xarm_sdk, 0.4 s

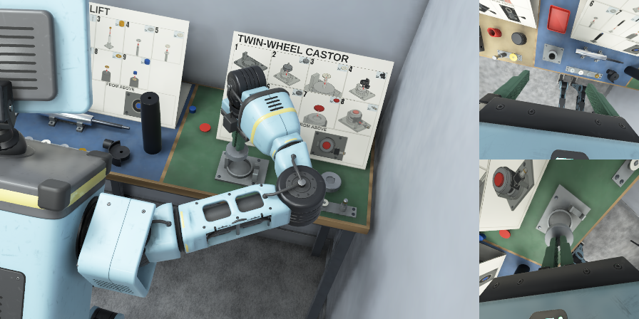R 495 -388 110, -1 1 -100, -69 -72 0, 6. L 512 261 316, 0 0 -100, 0 -100 0, 110. Base. Camera -435 -490 1175, 64 6 -77, 19 -98 8
right.set_servo_cartesian([495.2, -387.8, 109.6, -179.9, 0.8, -44.0])
right.set_gripper_position(49)
left.set_servo_cartesian([512.5, 261.4, 316.5, 179.9, 0.0, 0.1])
left.set_gripper_position(850)
base.move(0.0, 0.0, 0.0)

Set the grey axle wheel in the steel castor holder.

right.set_servo_cartesian([497.7, -402.5, 97.8, -180.2, 0.3, -45.1])
right.set_gripper_position(0)
left.set_servo_cartesian([512.4, 261.2, 316.8, 179.9, 0.0, 0.1])
